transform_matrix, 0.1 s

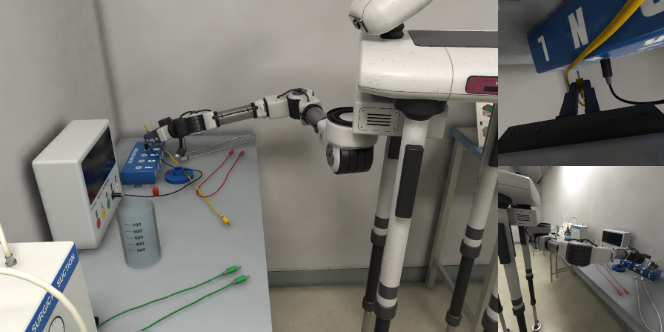R 955 -273 87, 91 -23 -34, 25 97 1, 11. Base. Camera 254 1060 688, 21 -87 -45, -97 -23 -2
matrix: -0.329 0.247 0.911 0.955 0.089 0.969 -0.230 -0.273 -0.940 0.006 -0.341 0.087; gripper: 0.011
base: 0.000 0.000 0.000

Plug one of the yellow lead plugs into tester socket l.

matrix: -0.329 0.247 0.911 0.955 0.090 0.969 -0.230 -0.273 -0.940 0.006 -0.341 0.081; gripper: 0.000
